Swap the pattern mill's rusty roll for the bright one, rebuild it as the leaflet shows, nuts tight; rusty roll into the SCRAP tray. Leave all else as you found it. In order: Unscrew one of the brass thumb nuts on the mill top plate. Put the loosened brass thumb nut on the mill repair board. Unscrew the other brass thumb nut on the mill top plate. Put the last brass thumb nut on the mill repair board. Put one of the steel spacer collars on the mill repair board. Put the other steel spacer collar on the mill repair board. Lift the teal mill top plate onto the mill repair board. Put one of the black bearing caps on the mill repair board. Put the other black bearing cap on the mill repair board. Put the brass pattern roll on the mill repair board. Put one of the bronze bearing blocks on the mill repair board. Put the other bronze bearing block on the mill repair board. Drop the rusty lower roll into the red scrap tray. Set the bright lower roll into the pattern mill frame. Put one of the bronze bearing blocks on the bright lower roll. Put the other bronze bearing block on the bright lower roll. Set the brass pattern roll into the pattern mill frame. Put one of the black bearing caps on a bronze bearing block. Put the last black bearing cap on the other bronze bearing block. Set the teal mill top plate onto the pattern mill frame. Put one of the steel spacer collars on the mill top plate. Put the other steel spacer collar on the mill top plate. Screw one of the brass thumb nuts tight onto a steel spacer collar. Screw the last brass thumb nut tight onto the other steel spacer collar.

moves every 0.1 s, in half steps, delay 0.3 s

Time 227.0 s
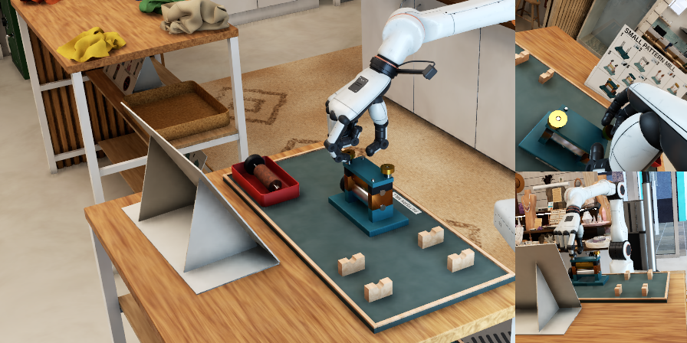C527 R534715671499600500410499456022t525538655i524600657m509562605r486558594l470555584e665650708

R444500484i500495499
R470504464i500499500
R510502463i500501500
R525500458
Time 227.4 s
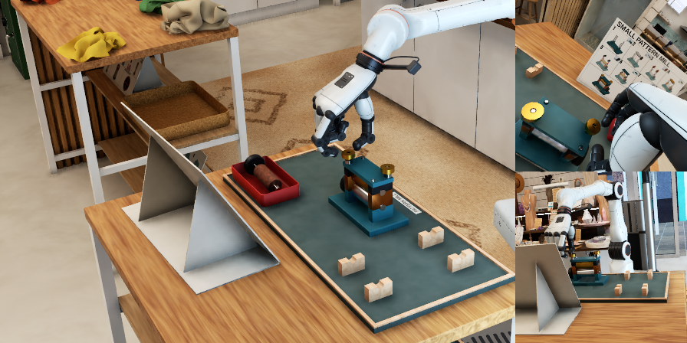C527 R527715677500600500410500457020t524537655i524596656m509562605r486558594l470555584e659650708

R522502455t504504500
R540502482t505506499
R557502518t503506498
R533500537t501502499
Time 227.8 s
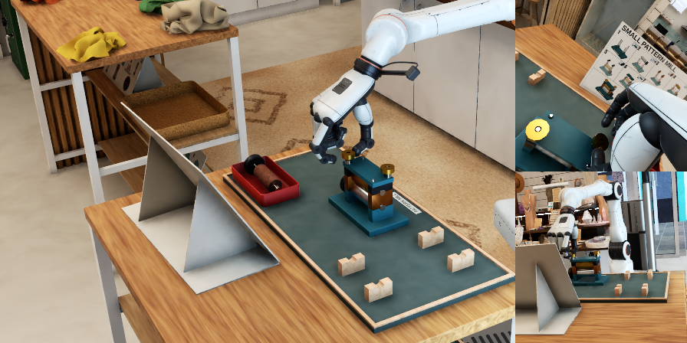C527 R527716669500600500410500457026t521532656i524596656m509562605r486558594l470555584e656650707

R493500542t499499500
R478502550
R481504550
R464502518i500494498
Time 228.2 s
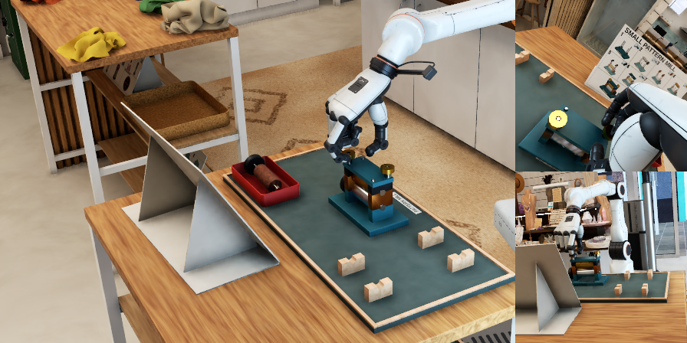C527 R534716670499600500410499456021t525538654i524599657m509562605r486558594l470555584e664650708

R444500484
R471504466i500499500
R510504463i500501501
R524498456
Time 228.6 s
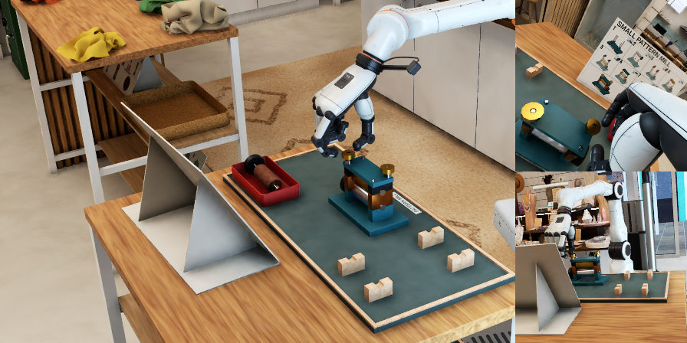C527 R527716677500600500410500457021t524536655i524596656m509562605r486558594l470555584e659650708

R522500455t504504500
R540502482t505506499
R557502518t503506499
R534500539t501502500
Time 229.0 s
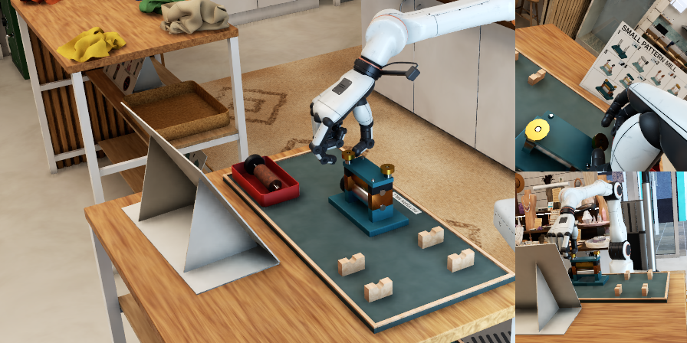C527 R527716669500600500410500457026t521532656i524596657m509562605r486558594l470555584e656650707

R493500542t499499500
R477504548
R486504548i500495498
R491502509
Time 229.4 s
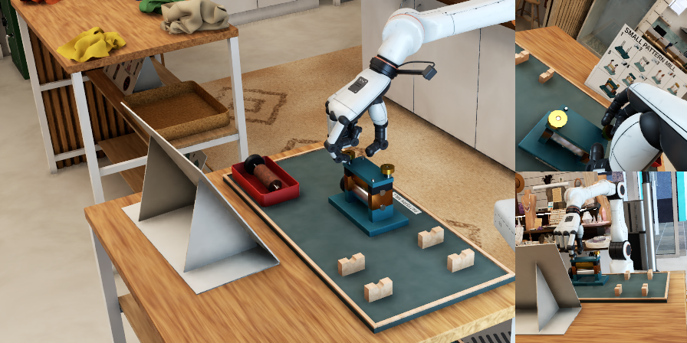C527 R534716671499600500410499456021t525538655i524600658m509562605r486558594l470555584e664650708

R488500468i500495498
R491502466
R496502488i500499500
Ri500501501
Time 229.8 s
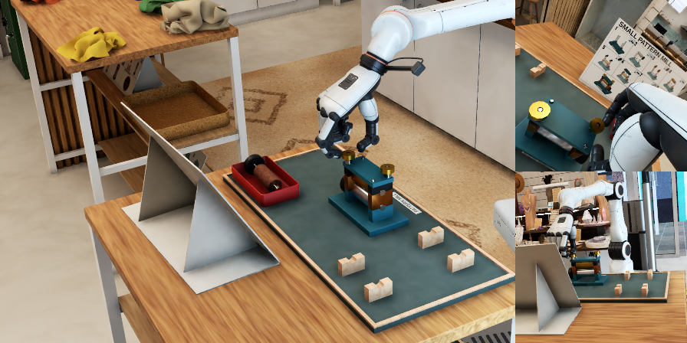C527 R530716675500600500410500457021t524536655i524596656m509562605r486558594l470555584e661650708

hold
R504502500
R512500485i500501500
R519500472
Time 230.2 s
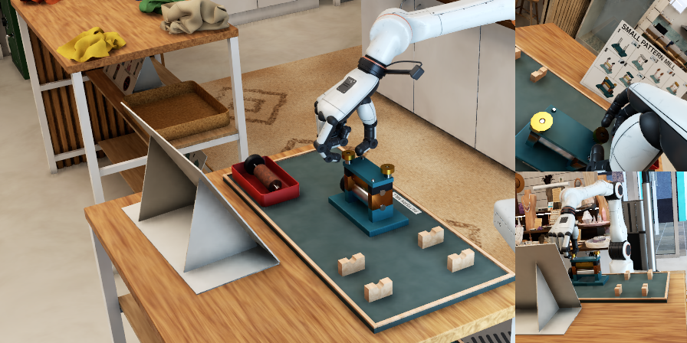C527 R529716672500600500410500457021t524537655i524595656m509562605r486558594l470555584e659650708

R531500486
R535502511
R510500528
R484502538
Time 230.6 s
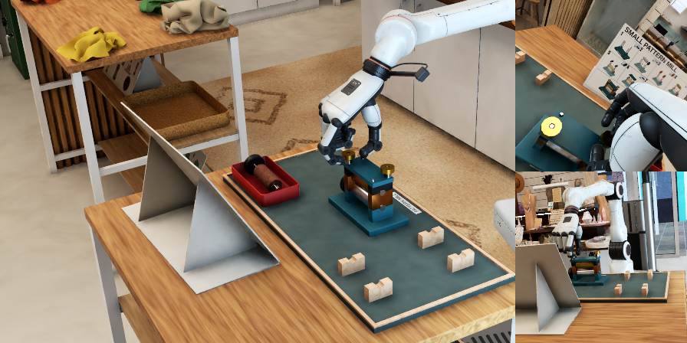C527 R532716668500600500410500457021t524537655i524597656m509562605r486558594l470555584e660650708

R477502548
R483502549i499495499
R464502521i500493499
R443502485500502500500i500495499
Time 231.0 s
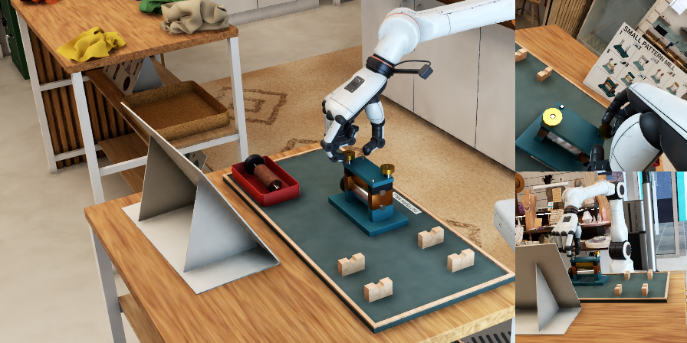C527 R532716673500600500410500456023t524537655i524601657m509562605r486558594l470555584e663650708

R470504464i500499500
R512502462i500501500
R525498458
R522500455t504504499i500501500
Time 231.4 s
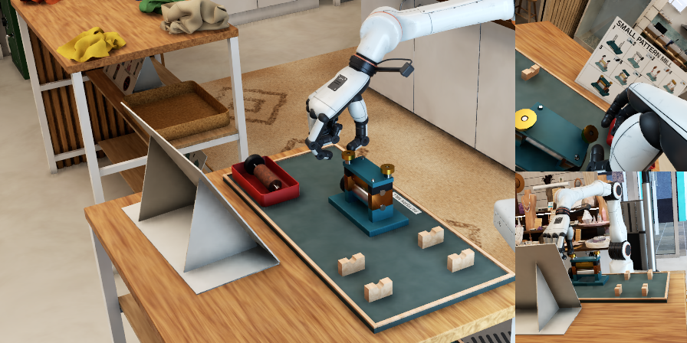C527 R524716675501600500410501457021t524536655i524595656m509562605r486558594l470555584e655650707

R538502482
R558502520t503506499
R534500539t501501500
R493500542t499500500
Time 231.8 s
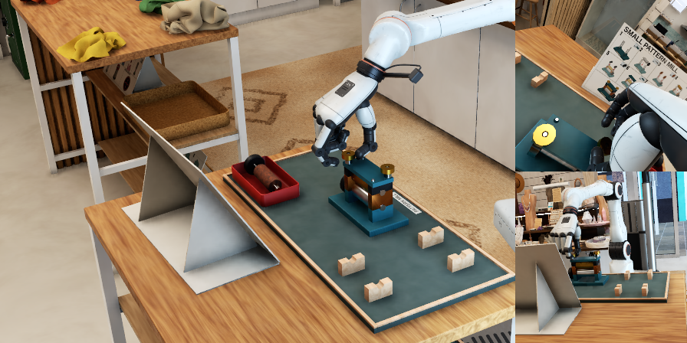C527 R529716666500600500410500457023t524535655i524596657m509562605r486558594l470555584e657650707

R478502550t499499500
R482502552t499499500i500495498
R465502520i500494498
R443502482i500495498
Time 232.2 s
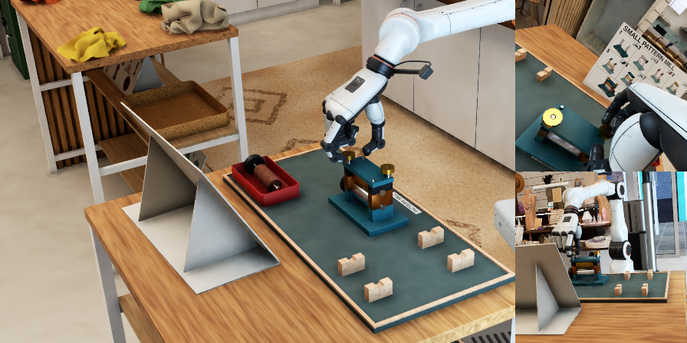C527 R532716673500600500410500457022t524538654i524601658m509562605r486558594l470555584e663650708

R468504465i500499500
R510502463i500501501
R525498458
R522500455t504503500
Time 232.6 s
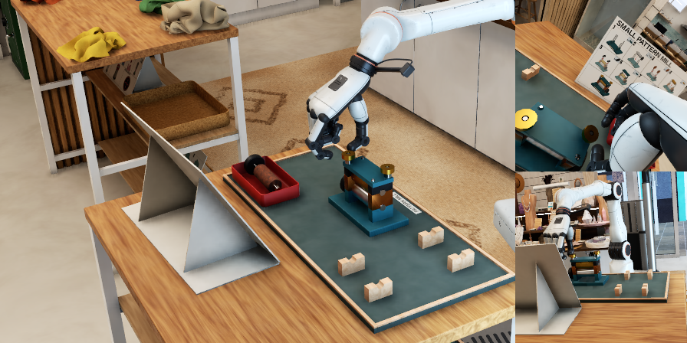C527 R524716675501600500410501457020t524537654i524595655m509562605r486558594l470555584e655650707

R540502482t506506499
R557502515
R535500536t501502500
R493500542t499499500
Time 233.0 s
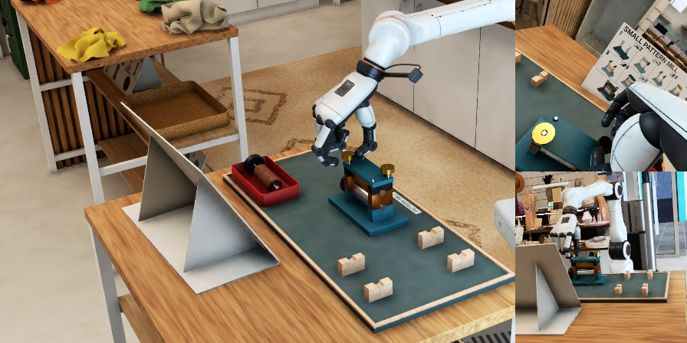C527 R529716667500600500410500457023t523534655i524596657m509562605r486558594l470555584e657650707

R477502548
R478502554
R462502526t499500500i499494498
R445502486i499496498
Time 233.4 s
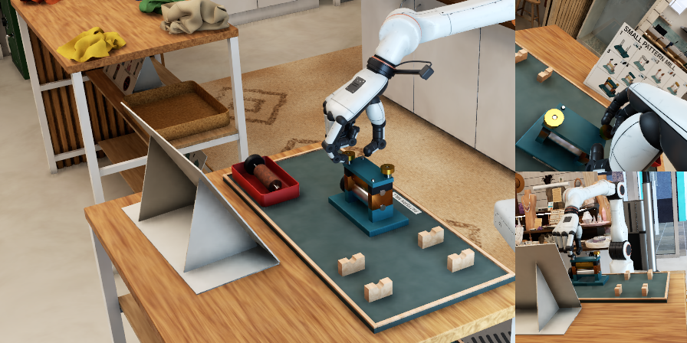C527 R533716672500600500410500456022t525537655i525600657m509562605r486558594l470555584e663650708

R470504464i500499500
R511502460
R525498458i500501500
R523500454t506502500
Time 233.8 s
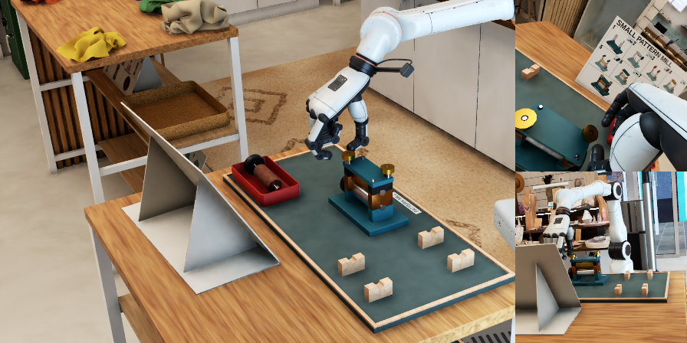C527 R524716675501600500410501457020t524537655i524596656m509562605r486558594l470555584e655650707

R541502479t507506499
R557502515t505506498
R534500539t501502499
R493500542t499500500
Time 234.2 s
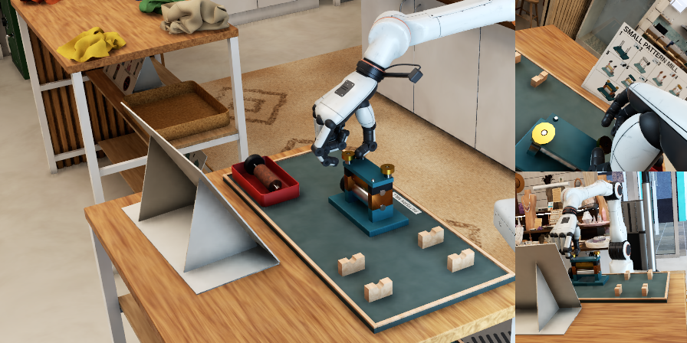C527 R529716667500600500410500457023t523534655i524597656m509562605r486558594l470555584e657650707

R477502550t498499501
R484502551i499496500
R490502512i499493499
R488500468i500495499
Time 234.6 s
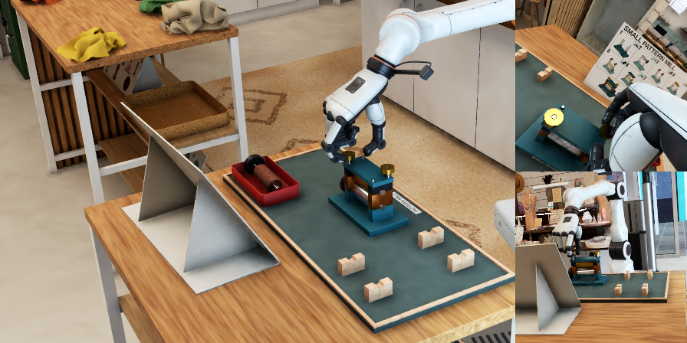C527 R533716672500600500410500457022t525538654i524601657m509562605r486558594l470555584e663650708

R491502466i500498500
R497502486i500500499
Ri500501500
hold
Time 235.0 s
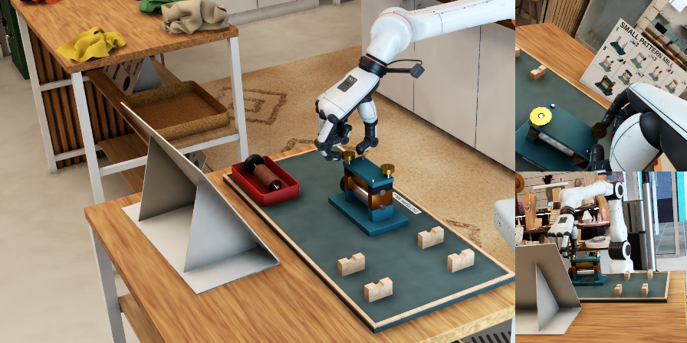C527 R530716673501600500410501457020t524537655i524595656m509562605r486558594l470555584e660650708

R504500500
R510500484
R519500472
R531502486
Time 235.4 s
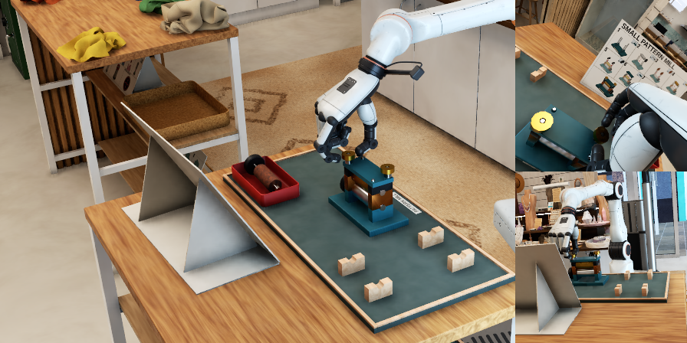C527 R529716672500600500410500457020t524537655i524596656m509562605r486558594l470555584e659650708

R535502511
R510500528
R483500536
R475502551
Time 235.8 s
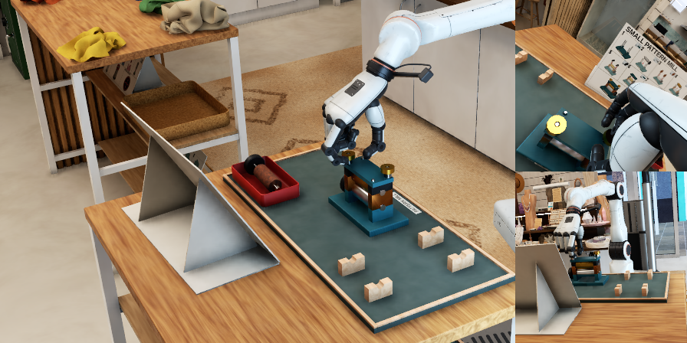C527 R534716668500600500410500457020t524537655i524596656m509562605r486558594l470555584e662650708

R479502556
R463502524i499494499
R444500484i500496499
R468504465i500499500
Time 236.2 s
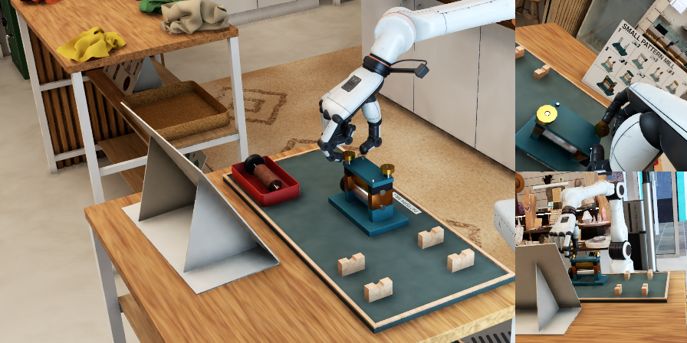C527 R531716676500600501410501457022t524537655i524600657m509562605r486558594l470555584e662650708

R510502463i500501500
R525500458i500501500
R523502454t507502499
R541502479t508506499
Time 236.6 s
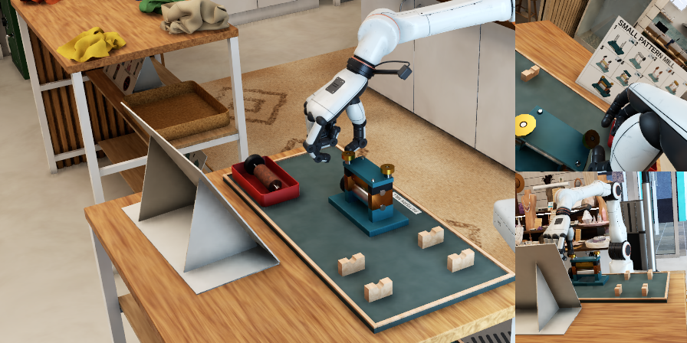C527 R524716673501600501410501457022t520536655i524596656m509562605r486558594l470555584e654650707

R557502515t506507498
R534500539t501502500
R493500542t498499500
R477502550
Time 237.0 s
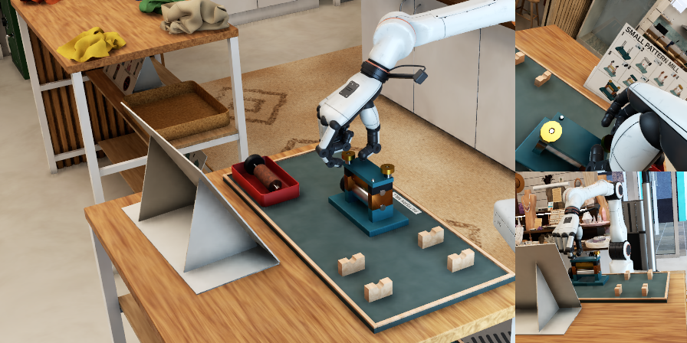C527 R532717667500600500410500457021t525537655i524596657m509562605r486558594l470555584e659650708

R480502553i499496499
R465502523i500494498
R444500484i500496499
R468504465i500499500
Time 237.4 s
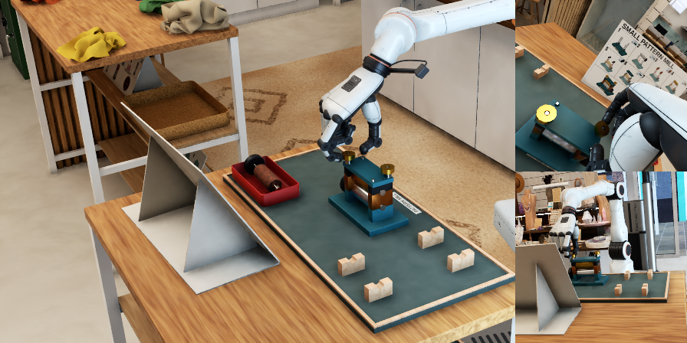C527 R531716676500600500410500457023t524537655i524600657m509562605r486558594l470555584e662650708

R509502461i500501500
R525498458i500501500
R520500456t506503500
R515502490t507506499
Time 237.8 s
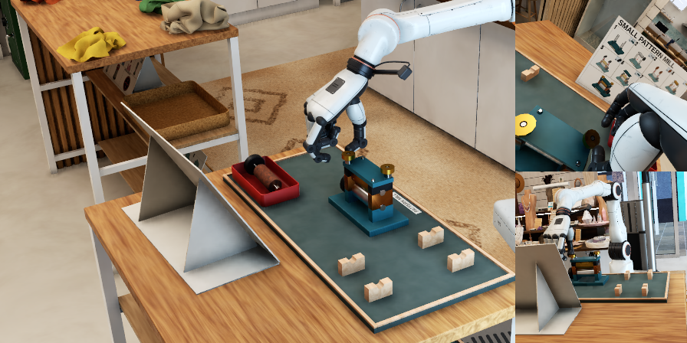C527 R524717673501600501410501457022t520535654i524596656m509562605r486558594l470555584e654650707

R515502528t507508498
R511500535
Rt500501499
Rt498499500
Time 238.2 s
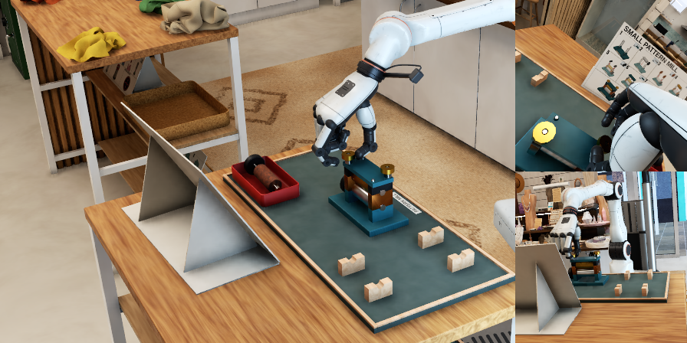C527 R528716669500600500410500457022t525536655i524596656m509562605r486558594l470555584e657650707

hold
R502502504500496500500t499501501i500498500
R502502504500476500500t499502500
R501500502500454500500t500506498i501494498m500500497r500500497l500501498
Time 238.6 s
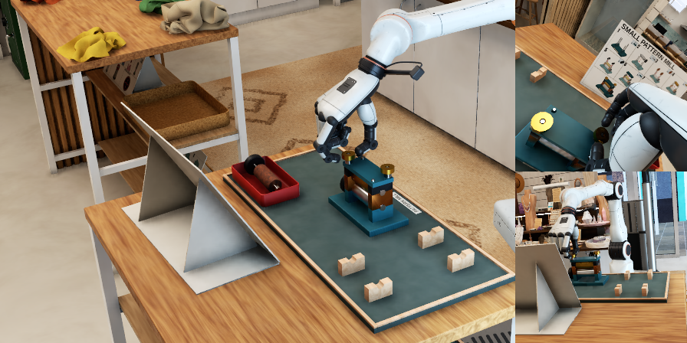C527 R529716672500600500410500457020t525538654i524596656m509562605r486558594l470555584e659650708

R498500501498442501500t500501500i500498500m500501500r500499500l501500500
R498502501498436501500t501505499i501495499m500500498r500500498l500500498
R501502502498450501500t500498501i500500501m500500502r500500501l500500501
R501500502497476499500i500501501r500500501l500500501
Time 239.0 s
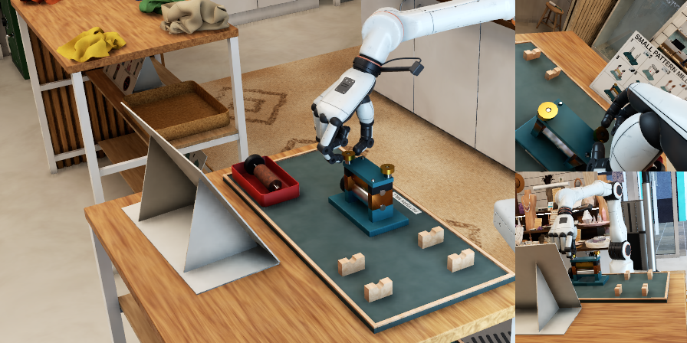C527 R529716672500600501422501437014t524542653i525592655m509562604r486558592l470556583e656650707

Rt499497501
R501502502499500498500
Rt500506500i500495500
hold
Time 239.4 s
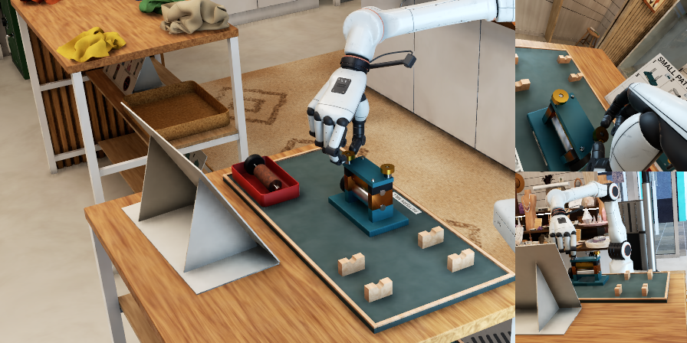C527 R529716672499600500443499418015t524540654i525593656m509562605r486557593l470556584e647651707

Ri500495500
Rt500499499i500499499
Rt501504498i501494497m500500498r500500498l501500499
Rt501510496i502489495m500499495r500500496l501500496
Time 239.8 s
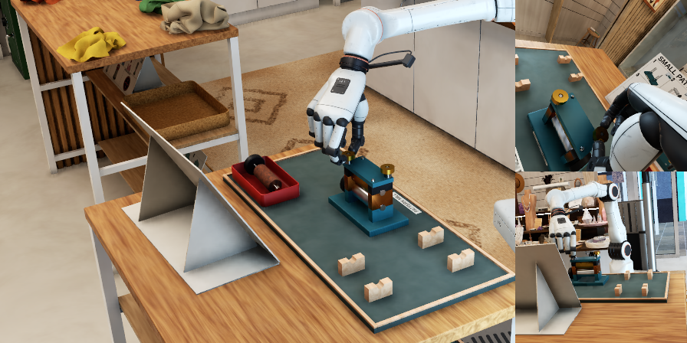C527 R529716672500600500443500418011t524543655i525589657m509562605r486557594l470556584e647651707

Rt502514494i503486493r500500496
Ri502487494m500500495r500500496l501501496
R504500503500514500500t501515494i502486494m500500495r500500496l501501496
R504498503500540500500t501514495r500501496
R504498503500558500500m500500496r500501496l500501497
R505500504500560500500m500500496r500501496l500501497
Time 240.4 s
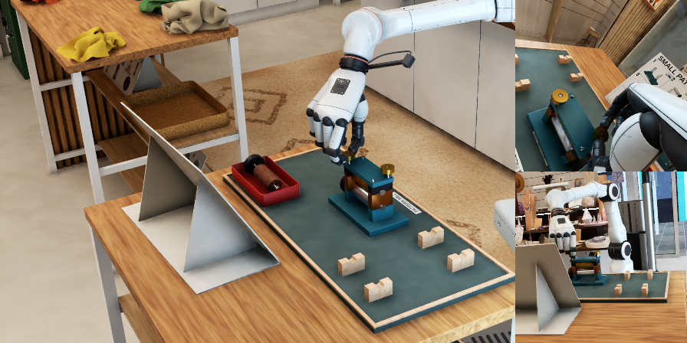C527 R529717672500600500443500418009t525544654i525587656m509561600r486557589l470556580e647651707

R505500504501556502500
R505500504503556501500t506514494m500501496r500501497l500501497
R505500504503556501500
R505500504501556502500m500502498r499502498l500501498
